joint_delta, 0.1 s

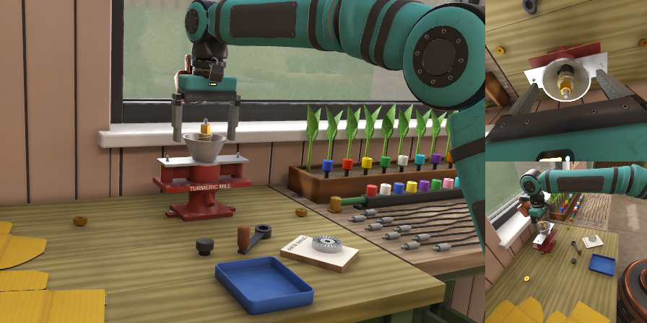R joints -17 23 68 0 88 9, 853 249 169, 0 0 -100, -14 99 0, 110. Camera -184 552 372, 91 -34 -23, -34 -94 7

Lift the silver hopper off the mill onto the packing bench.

R500498511500489499500
